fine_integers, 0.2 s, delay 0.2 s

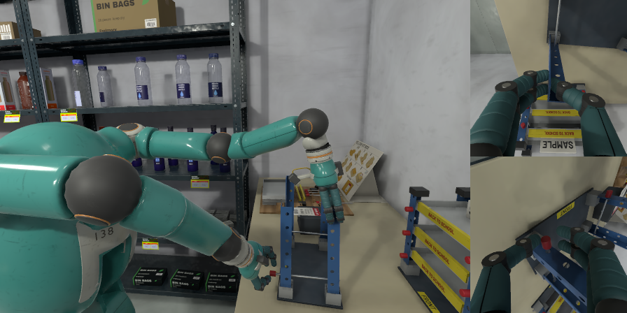R 513 135 73, 29 66 -69, 3 72 70, 22, tips 0 -20 145, 12 19 147, -12 21 147. L 678 131 253, 25 1 -97, -8 100 -1, 0, tips 0 7 144, 12 -5 146, -12 -6 146. Base. Camera 624 -502 539, -29 93 -21, 96 29 -3
51309,13541,7271,1937,26688,10744,2235,0,-1979,14518,1152,1861,14660,-1151,2070,14652,67772,13098,25287,-1115,28878,58,0,0,744,14421,1152,-532,14584,-1151,-581,14613,0,0,0

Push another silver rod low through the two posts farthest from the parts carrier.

52094,15005,8509,1920,26690,10755,2145,0,-2061,14477,1152,1883,14664,-1151,1870,14652,67452,13173,24458,-1147,29034,110,0,0,-1527,13025,1151,1390,13592,-1152,1449,13529,1,5,-2
